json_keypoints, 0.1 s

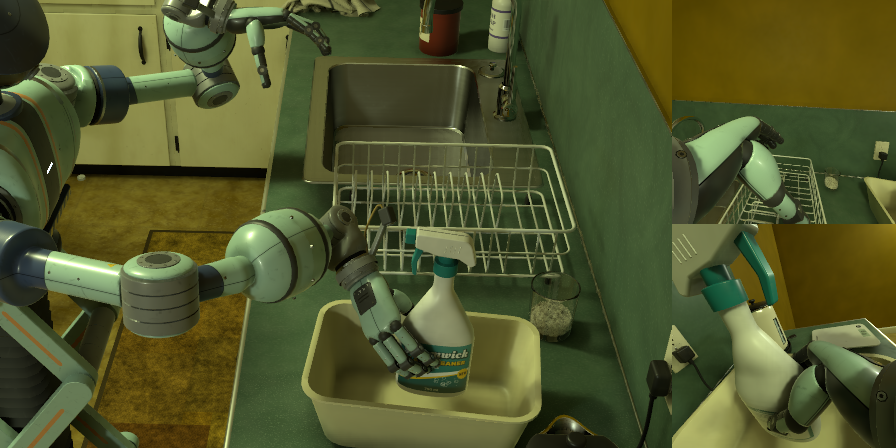R 721 -262 134, 74 -6 -67, -8 -100 0, 50, tips 14 11 125, 21 76 126, 4 77 126, -13 76 121. L 505 178 370, 54 -49 -68, -84 -39 -38, 96, tips 15 11 123, 21 -105 124, 4 -106 125, -13 -106 122. Camera 605 -1385 1097, -2 83 -56, 100 3 1
{"right": {"points": [632.5, -254.7, 214.8, 724.0, -227.1, 134.2, 718.1, -297.1, 134.1], "thumb": [13.9, 11.3, 124.6], "index": [20.9, 76.3, 125.6], "middle": [3.9, 76.8, 125.6], "ring": [-13.0, 75.5, 121.3]}, "left": {"points": [440.2, 237.1, 452.6, 455.8, 155.5, 348.3, 553.3, 200.2, 392.6], "thumb": [15.3, 11.3, 123.3], "index": [21.4, -104.7, 124.3], "middle": [3.5, -106.0, 125.4], "ring": [-12.9, -105.6, 121.9]}}

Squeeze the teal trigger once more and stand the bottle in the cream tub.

{"right": {"points": [631.5, -253.9, 216.6, 722.6, -233.6, 136.3, 718.0, -288.8, 136.1], "thumb": [19.0, 47.3, 116.0], "index": [20.7, 58.3, 121.5], "middle": [4.4, 64.9, 122.5], "ring": [-12.6, 70.4, 120.5]}, "left": {"points": [439.3, 237.6, 452.7, 455.0, 156.0, 348.5, 552.5, 200.7, 392.7], "thumb": [14.9, 12.2, 123.6], "middle": [3.6, -106.6, 125.3], "ring": [-12.8, -105.5, 121.9]}}
